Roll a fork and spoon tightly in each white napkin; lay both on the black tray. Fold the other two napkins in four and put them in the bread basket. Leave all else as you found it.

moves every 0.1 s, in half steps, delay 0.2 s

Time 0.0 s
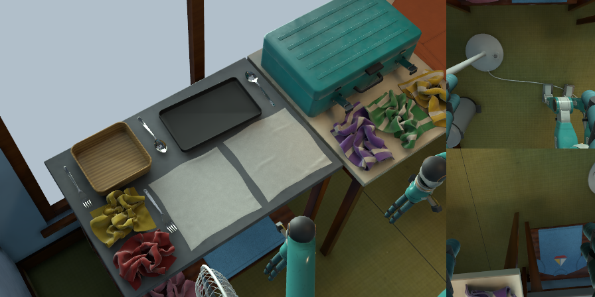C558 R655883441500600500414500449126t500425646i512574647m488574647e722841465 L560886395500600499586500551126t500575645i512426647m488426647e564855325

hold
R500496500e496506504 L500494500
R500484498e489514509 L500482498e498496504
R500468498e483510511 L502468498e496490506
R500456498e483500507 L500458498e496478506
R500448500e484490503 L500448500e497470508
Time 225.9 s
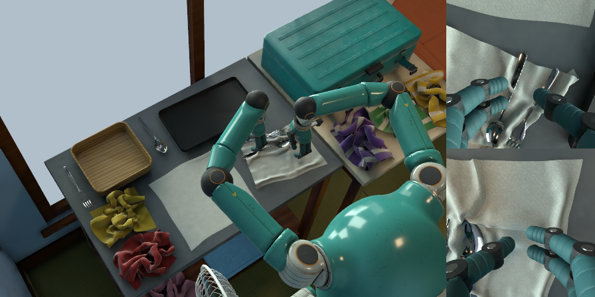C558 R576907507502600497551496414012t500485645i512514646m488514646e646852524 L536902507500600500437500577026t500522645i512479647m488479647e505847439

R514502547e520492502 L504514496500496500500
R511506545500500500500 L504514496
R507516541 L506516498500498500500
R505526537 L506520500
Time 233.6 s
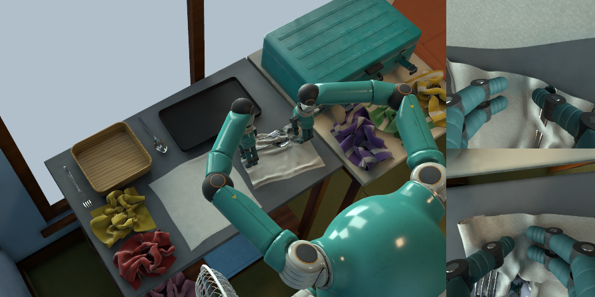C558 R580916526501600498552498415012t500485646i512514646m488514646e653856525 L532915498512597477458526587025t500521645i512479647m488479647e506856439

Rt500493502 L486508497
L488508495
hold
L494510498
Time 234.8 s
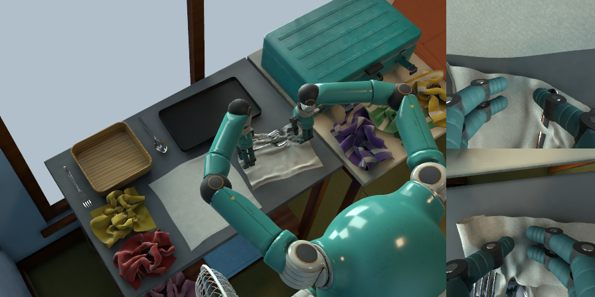C558 R580916526501600498552498415012t500485645i512514646m488514646e653856525 L530915497512597478458525587026t500522646i512479647m488479647e504856438

L496486502508500507500
L500478504512500507500t500498499
Rt500494502 L505478508513502507500t500496499
Ri500499500 L505484512513504507500t500495499
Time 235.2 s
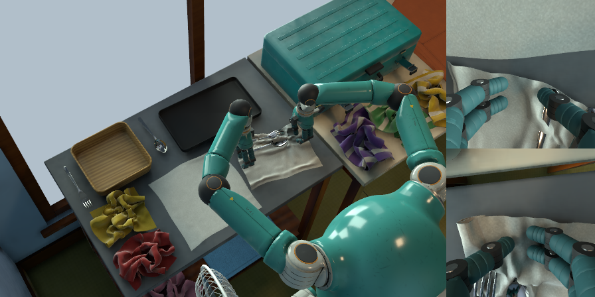C558 R580916526501600498552498415012t500485645i512514646m488514646e653856525 L529914497509598481457521588031t500527647i512479647m488479647e503855437

L507492519515504507500
Rt500495502 L506496525515504507500t500498499
Rt500495503 L504496526514504505500
L504498522510502505500
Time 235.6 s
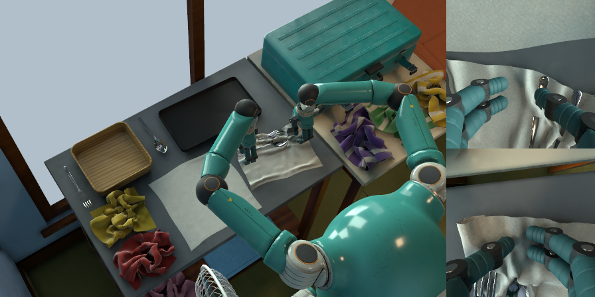C558 R580916526501600498552498415012t500485645i512514646m488514646e653856525 L531910500503600491459509591027t500523646i512479647m488479647e502852435

L503500514
hold
Ri500501500
hold
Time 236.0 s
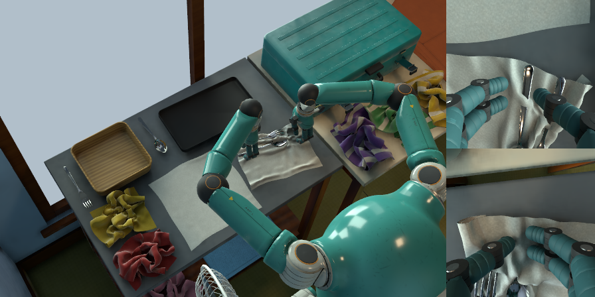C558 R580916526501600498552498415011t500485646i512513646m488514646e653856525 L532909504500600499460501592026t500522645i512479647m488479647e503851436

hold
hold
Rt500495502
L498504502
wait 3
L513500507500502500500i500501500m500501500
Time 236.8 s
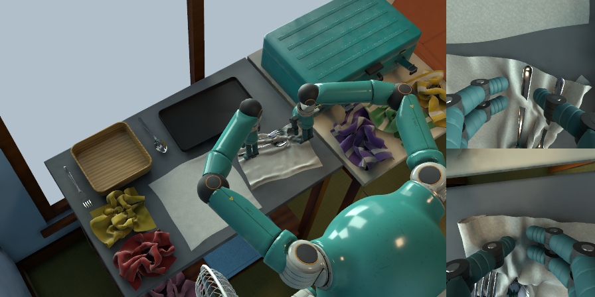C558 R580916526501600498552498415012t500485646i512514646m488514646e653856525 L531910504500600499460501592026t500522645i512479647m488479647e503852436

Rt500495501 L529500512t500494498i500505498m500506498
L541500517500502500500t500497500i500503500m500503500
L545500520t500493498i500506498m500506498
L543500519500502500500t500500501i500500501m500500501
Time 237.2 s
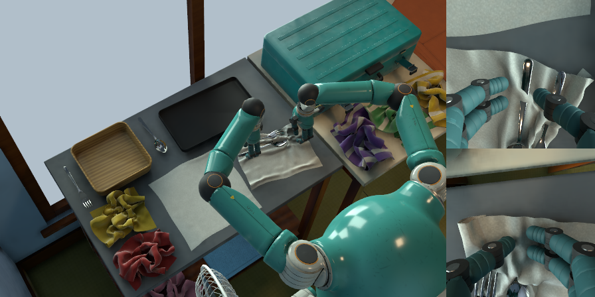C558 R580916526501600498552498415012t500485646i512514646m488514646e653856525 L534909506500600499461501592024t500521645i512480647m488480647e504852438

R502510500t500495502 L541502519500502498500t500495499i500504499m500505499
L535502517500504498500t500503501i500498501m500498501
L529500514t500502501
R502512500 L521500510498502500500i500498501
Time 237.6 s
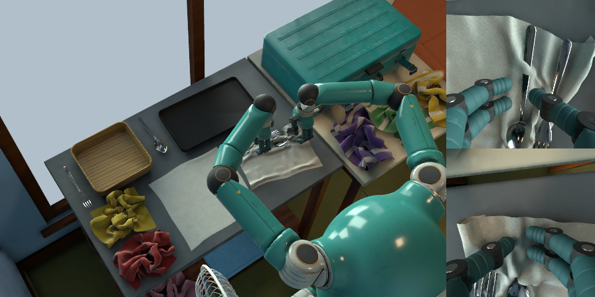C558 R580916526501600498552498415012t500485645i512514646m488514646e653856525 L543910510500600499462501592016t500517645i512483646m488484646e510852443

L515504509498502500500
Ri500500501 L512514507
L508526507
L504530504
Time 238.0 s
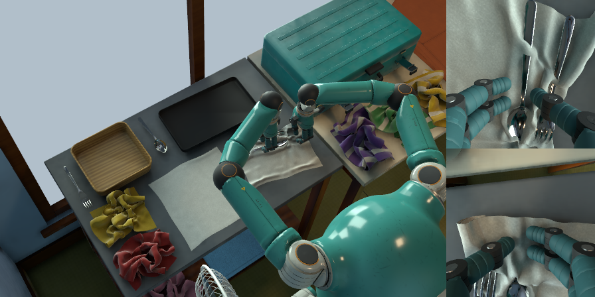C558 R580916526501600498552498415012t500485645i512514646m488514646e654856525 L548910512501600498464502593019t500519645i512482647m488482647e514852447

L502526502
L500516502
Rt500496503
Ri500501501
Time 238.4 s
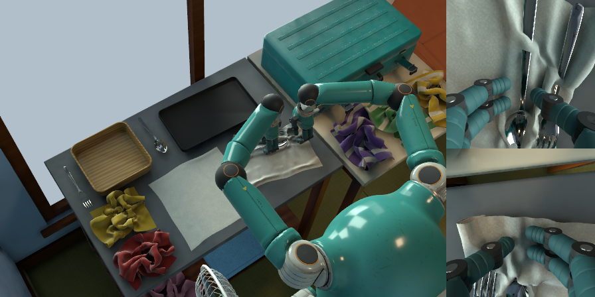C558 R580916526501600498552498415012t500485645i512513647m488514646e654856525 L550915512501600498464502593020t500519645i512482647m488482647e515855447

hold
Rt500496502 Lt500496500i500505500m500504500
R502512500i500501500 Lt500495500m500505500
Lt500495500i500505500m500505500
Lt500495500i500506500m500505500
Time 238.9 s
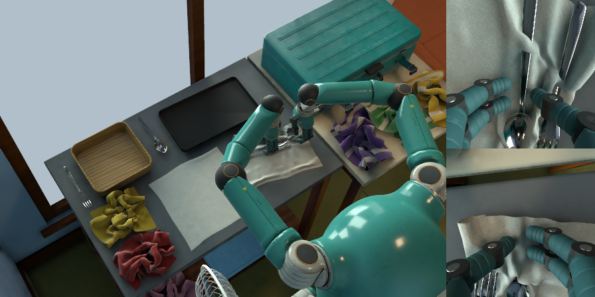C558 R580916526500600498552498415011t500485646i512514647m488514646e654856525 L550916513501600498464502593019t500518645i512482647m488483647e515855447

Lt500495500i500506500m500505500
Rt500495501 Lt500495500i500506500m500505500
Lt500495500i500506500m500506500
Ri500500499 Lt500500499i500501500m500506500
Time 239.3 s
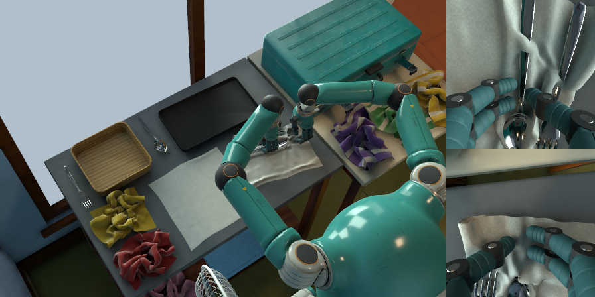C558 R580916526500600498552498415012t500485646i512514647m488514646e654856525 L550916513501600498464502593006t500512646i512489647m488489647e515855447

Lt500493497i500506497m500505498
Lt500487494i500511495m500510495
Lt500482492i500514494m500513494
Ri500500501 Lm500512494
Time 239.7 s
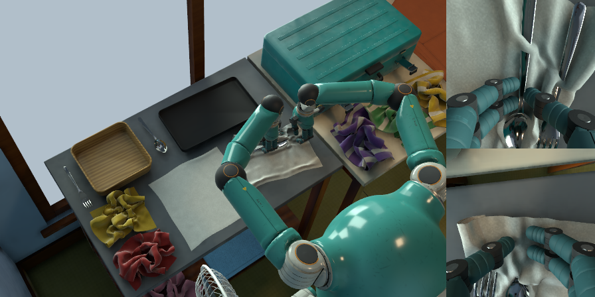C558 R580916526501600498552498415012t500485645i512514646m488514646e654856525 L550915513501600498464502593003t500512646i512491647m488492648e515855447

R502512500
Rt500496502
hold
hold
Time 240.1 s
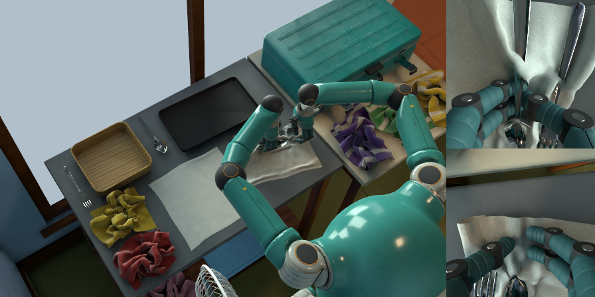C558 R580916526501600498552498415012t500485645i512514646m488514646e654856525 L550916513501600498464502593000t500503643i512498645m488497645e515855447

Lm500507497
hold
hold
hold
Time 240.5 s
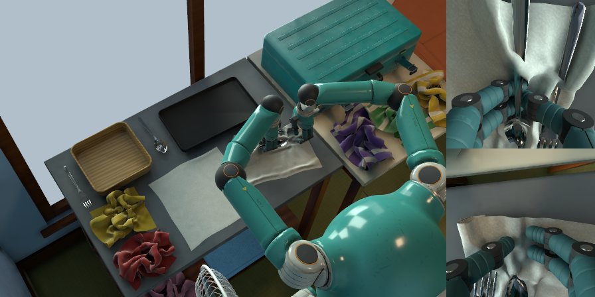C558 R580916526501600498552498415012t500485645i512514647m488514646e654856525 L550916513501600498464502593000t500502643i512498645m488497645e515855447

Lt500494496i500505497m500505497
Lt500503500i500496500m500497500
Lt500514502i500486501m500487501
Ri500501500 Lt500517503i500484502m500484502
Li500486502
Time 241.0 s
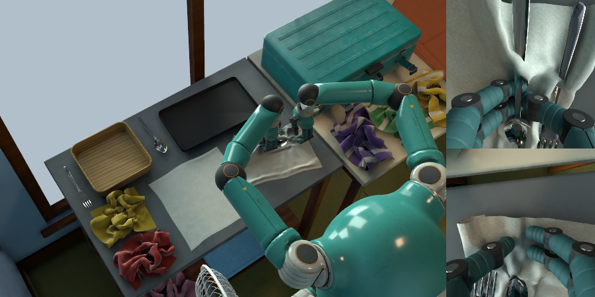C558 R580916526501600498552498415012t500485645i512514647m488514646e654856525 L550916513501600498464502593000t500503642i512497645m488497645e515855447

hold
hold
Lm500499500
hold
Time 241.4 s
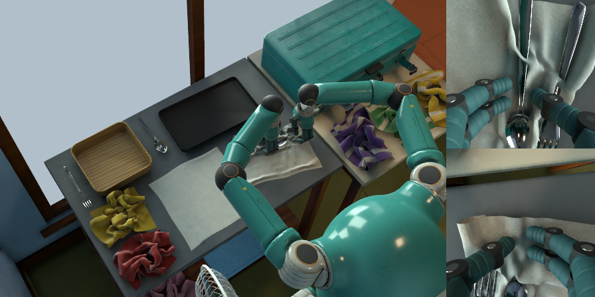C558 R580916526501600498552498415012t500485645i512514646m488514646e654856525 L550916513501600498464502593020t500519645i512482646m488482647e515855447

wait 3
L496490498
L494478496
L492472497
L490474497
L490474497
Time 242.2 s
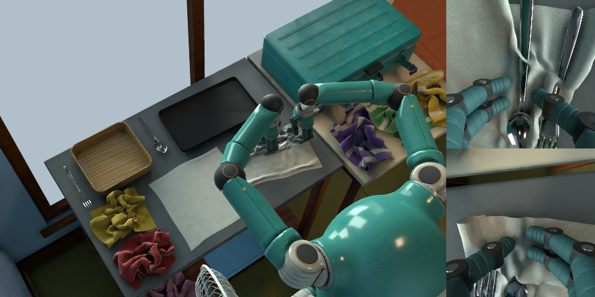C558 R580916526501600498552498415012t500485645i512514646m488514646e654856525 L549913512501600498464502593022t500520645i512481647m488481647e514854447

L492476495
L496484498
hold
hold
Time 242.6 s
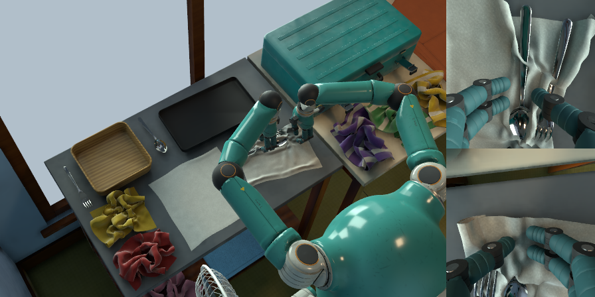C558 R580916526501600498552498415012t500485645i512514646m488514646e654856525 L547908511501600498464502593022t500520645i512481647m488481647e513851446

hold
Lt500503501i500497501m500497501
Lt500516505i500484504m500484504
Lt500534505i500465504m500465504
Ri500500501 Lt500548500i500457501m500457501
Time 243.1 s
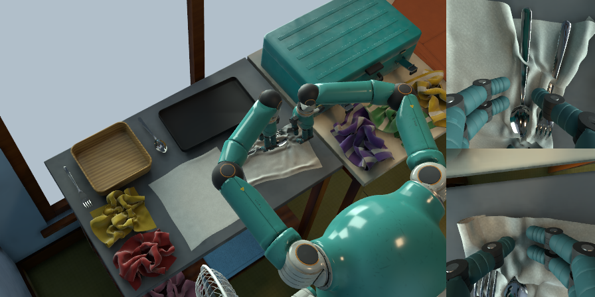C558 R580916526501600498552498415012t500485645i512514646m488514646e654856525 L547907511501600498464502593024t500521646i512480647m488480647e513851446

Li500459496m500459496
hold
Rt500496502 Lt500511496
hold
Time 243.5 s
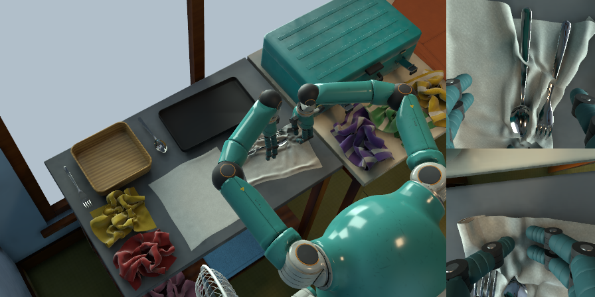C558 R580916526501600498552498415012t500485645i512514647m488514646e654856525 L547907511501600498464502593115t500567648i512435649m488435649e513851446

hold
Li500499500
Lt500489500i500508500m500508500
L500502502t500487500i500512500m500512500
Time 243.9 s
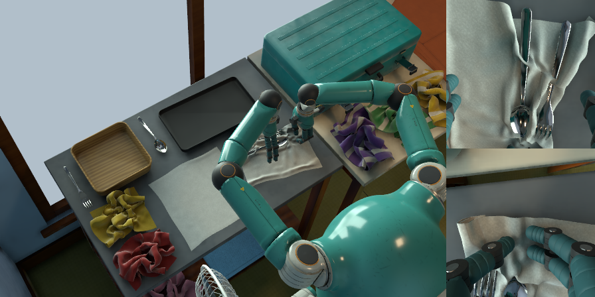C558 R580916526501600498552498415012t500485645i512514647m488514646e654856525 L547907511501600498464502593126t500574645i512427647m488427647e513851446

Ri500501500 Lt500488500i500511500m500511500
Lt500492499i500510499m500510499
Lt500494500i500511500m500511500
Lt500494500i500511500m500511500
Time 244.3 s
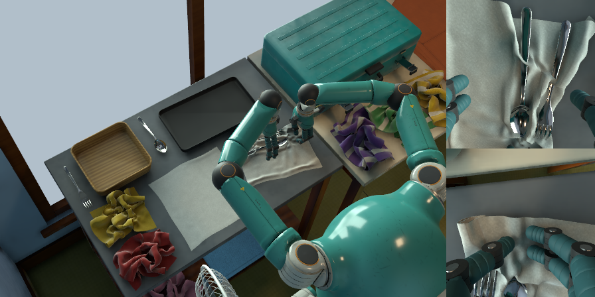C558 R580916526501600498552498415012t500485645i512514647m488514646e654856525 L547907511501600498464502593106t500562646i512438647m488438647e513851446

Lt500495500i500512500m500512500
Rt500496502 Lt500494500i500512497m500511497
Lt500493500i500512493m500512493
Lt500492500i500513487m500513487
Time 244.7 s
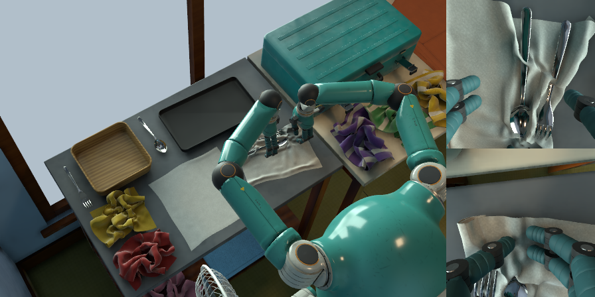C558 R580916526501600498552498415012t500485645i512514647m488514646e654856525 L547907511501600498464502593086t500555646i512451647m488451647e513851446

Lt500491498i500512487m500512487
Lt500491494i500511490m500511490
Lt500491491i500510495m500510495
Lt500490487i500509498m500509498
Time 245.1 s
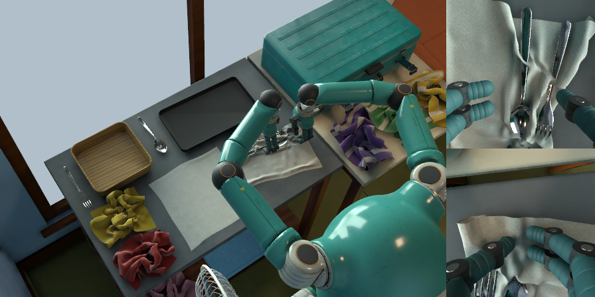C558 R580916526500600498552498415012t500485646i512514647m488514646e654856525 L547907511501600498464502593060t500545645i512468634m488468634e513851446

Lt500489489i500512500m500512500
Lt500491492i500510500m500510500
Lt500493497i500505500m500505500
Lt500494500i500504500m500504500
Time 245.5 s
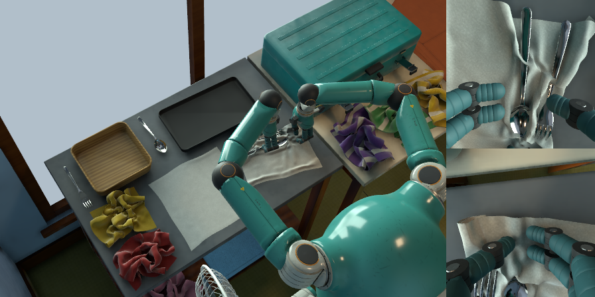C558 R580916526500600498552498415012t500485646i512514647m488514646e654856525 L547907511501600498464502593036t500532631i512479631m488479631e513851446

Lt500495500
Lt500492500m500502500
hold
Lt500494500
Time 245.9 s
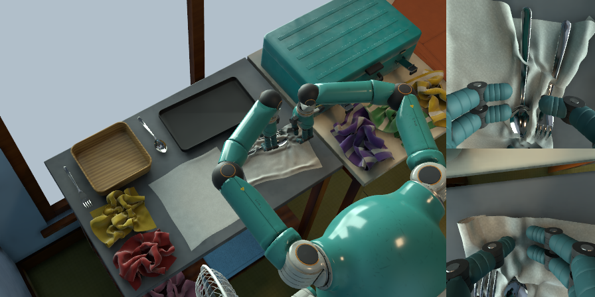C558 R580916526500600498552498415012t500485646i512514647m488514646e654856525 L547907511501600498464502593024t500525630i512485631m488484631e513851446

Lt500495500
Lt500500499i500501499m500501499
Lt500497498i500503498m500503498
Rt500495501 Lt500498500i500500499m500500499
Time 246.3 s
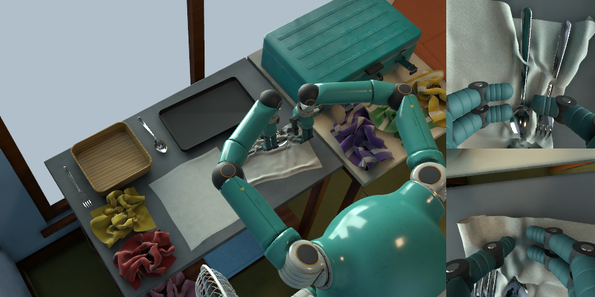C558 R580916526500600498552498415012t500485646i512514647m488514646e654856525 L547907511501600498464502593016t500518630i512485631m488485631e513851446

Li500499501m500499501
L502502502
L502504502i500499501m500499501
Rt500496502
L500504502502500500500
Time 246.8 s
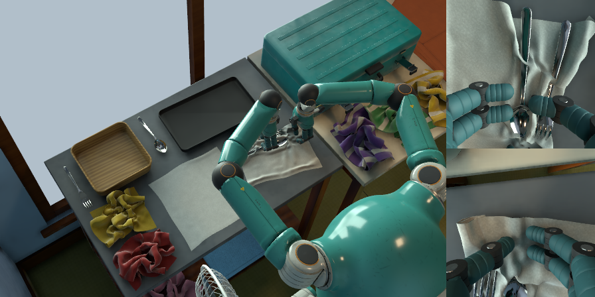C558 R580916526501600498552498415012t500485645i512514646m488514646e654856525 L547907511501600498464502593014t500516629i512485631m488485631e513851446

hold
L502502502
L502502502
Rt500496502 L502504502
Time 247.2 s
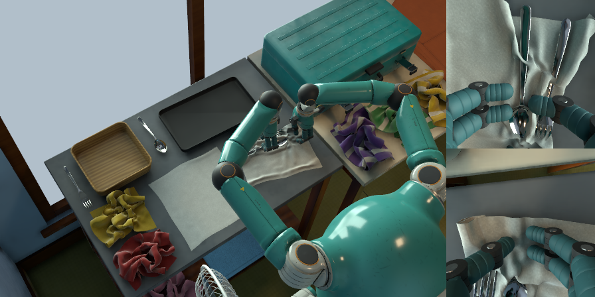C558 R580916526501600498552498415012t500485645i512514646m488514646e654856525 L548907511501600499464501593014t500516630i512485631m488485631e513851446

hold
L500504502
hold
L502504502
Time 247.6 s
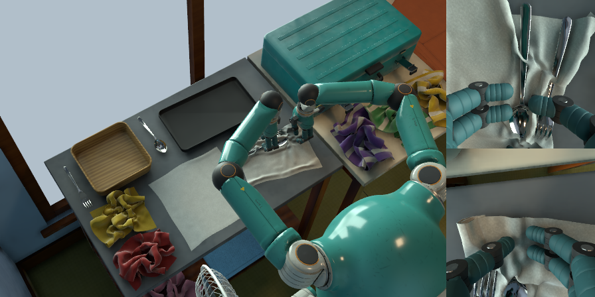C558 R580916526501600498552498415012t500485645i512514646m488514646e654856525 L548908511501600499464501593014t500516630i512485631m488485631e513851446

hold
L502504502
hold
hold
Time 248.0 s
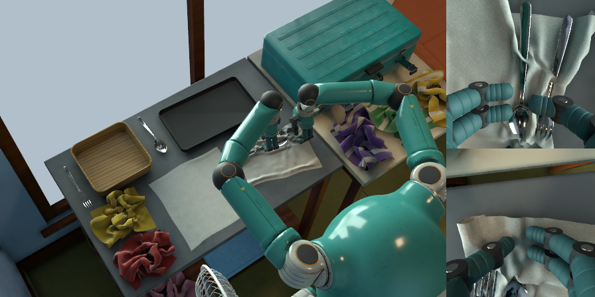C558 R580916526501600498552498415012t500485645i512514646m488514646e654856525 L548908512501600499464501593014t500516630i512485631m488485631e513852446

Rt500497502 L502502502
L502504502
L502504502
L500504502502500500500
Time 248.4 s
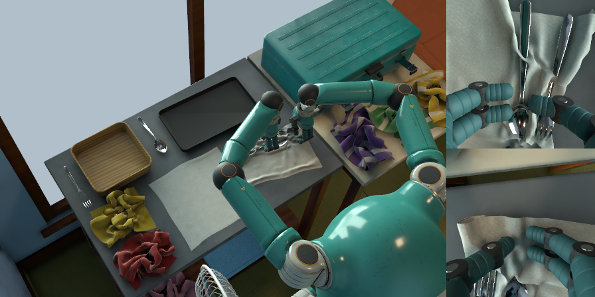C558 R580916526501600498552498415012t500485645i512514647m488514646e654856525 L549909512501600499464501593014t500516630i512485631m488485631e514852446

Rt500496502
L500502502
L502502502
L502504502
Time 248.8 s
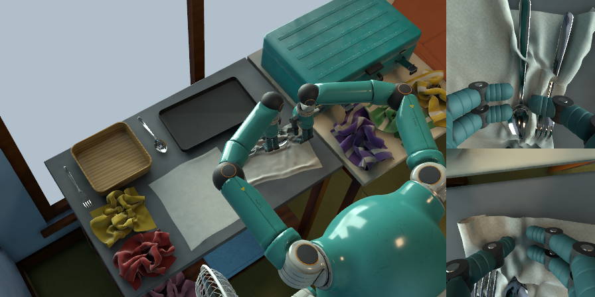C558 R580916526500600498552498415012t500485645i512514647m488514646e654856525 L549909512501600500464500593014t500516630i512485631m488485631e513852446

hold
L502504502
hold
hold
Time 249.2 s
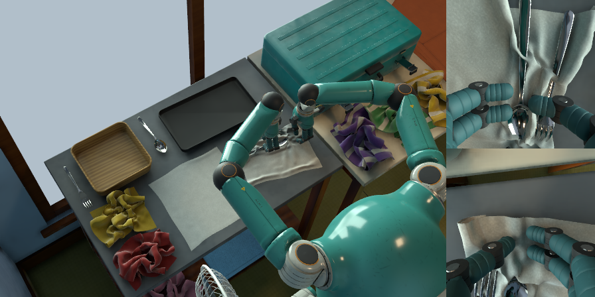C558 R580916526500600498552498415012t500485645i512514647m488514646e654856525 L549910512501600500464500593014t500516630i512485631m488485631e514852446

L500502502
L502504502
hold
hold
L500502502
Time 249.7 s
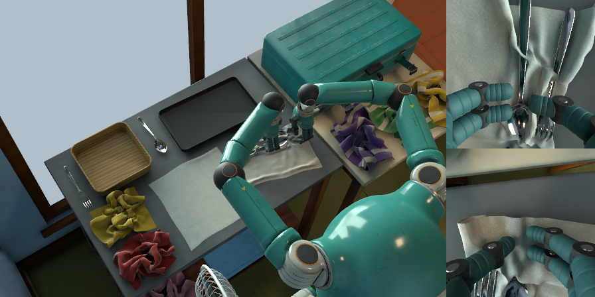C558 R580916526500600498552498415012t500485645i512514647m488514646e654856525 L550910512501600500464500593014t500516630i512485631m488485631e514853447

L502504502
hold
Rt500495501 L500502502502500500500
hold
hold
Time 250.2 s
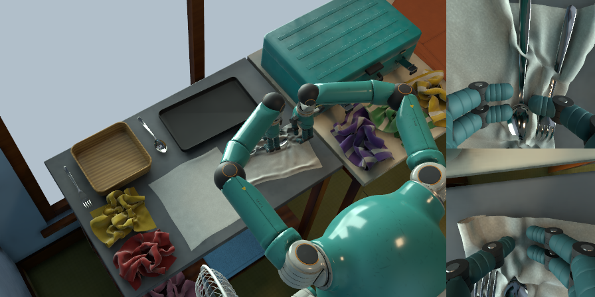C558 R580916526500600498552498415012t500485645i512514647m488514646e654856525 L550911513500600500464500593014t500516630i512485631m488485631e514853447

hold
Rt500496502
L500504502
L500510502
L500516500498500500500
L502520500
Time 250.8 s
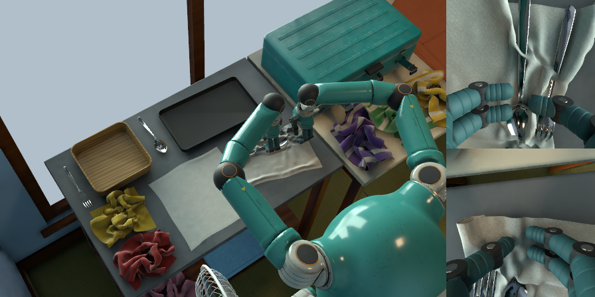C558 R580916526501600498552498415012t500485645i512514646m488514646e654856525 L550911513500600501464499593014t500516630i512485631m488485631e514853447

L502522502
L500524502500500502500
L500522502
L502518500
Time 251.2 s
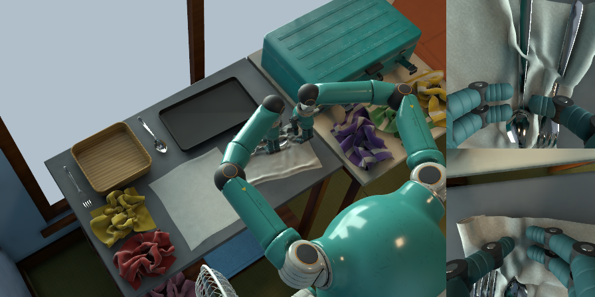C558 R580916526501600498552498415012t500485645i512514646m488514646e654856525 L550915513501600500464500593014t500516630i512485631m488485631e515855447

Rt500496503 L500512500
L500506502
hold
Rt500496502
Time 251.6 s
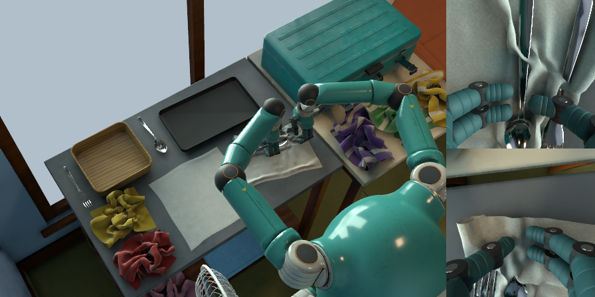C558 R580916526501600498552498415012t500485645i512514646m488514646e654856525 L550919513500600500464500593014t500516630i512485631m488485631e515857447

hold
R502512500
L500500500t500495500i500505500m500505500
hold
Lt500495500i500505500m500505500
Rt500495501 Lt500496500i500505500m500505500
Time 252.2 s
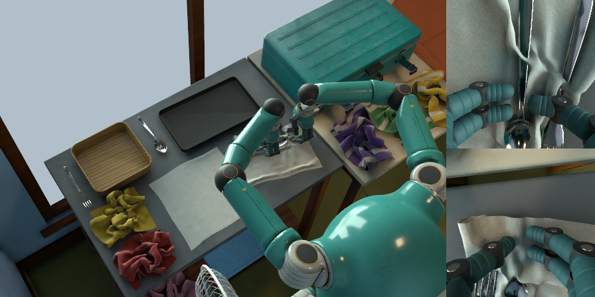C558 R580916526500600498552498415011t500486646i512514647m488514646e654856525 L550919513500600500464500593010t500514630i512487631m488487631e515857447

Lt500497500i500505500m500505500
Lt500501500i500501500m500503500
Lt500498498i500503498m500503498
Lt500494496i500505497m500505497
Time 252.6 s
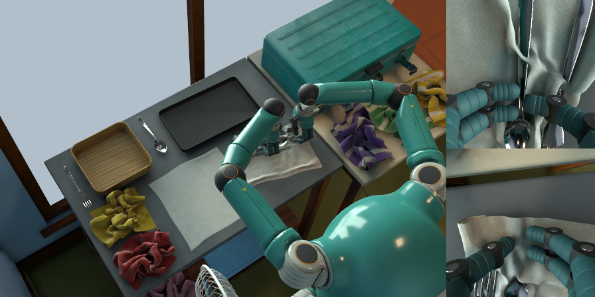C558 R580916526501600498552498415012t500485645i512514647m488514646e654856525 L550918513500600500464500593002t500511630i512491631m488491631e515857447

Ri500499500 Lt500491495i500507496m500507496
Ri500499500
Ri500500501
Ri500501500
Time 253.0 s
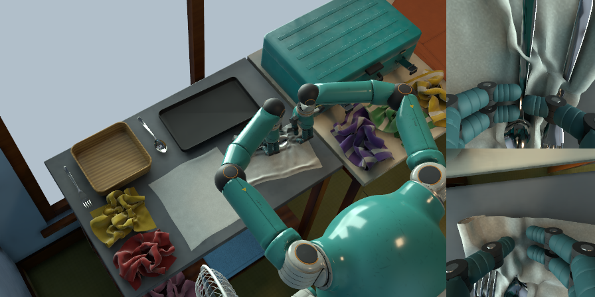C558 R580916526501600498552498415012t500485645i512514647m488514646e654856525 L550918513500600500464500593000t500509629i512492630m488492631e515857447

hold
Rt500496502 Lt500495497i500507496
hold
hold
hold
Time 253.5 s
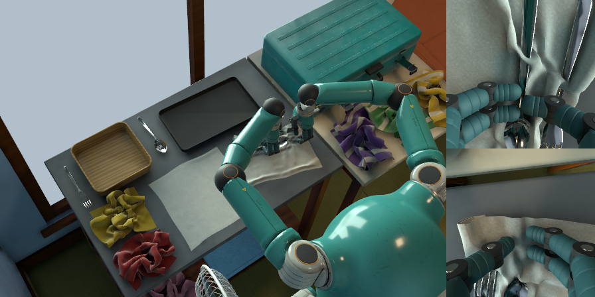C558 R580916526501600498552498415012t500485645i512514646m488514646e654856525 L550918513500600500464500593000t500509628i512492631m488492631e515857447

hold
hold
hold
hold
Rt500496502
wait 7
Lt500495498i500507495m500506496
hold
hold
Lt500497500i500506496m500504498
Lt500499500i500504497m500501500
hold
hold
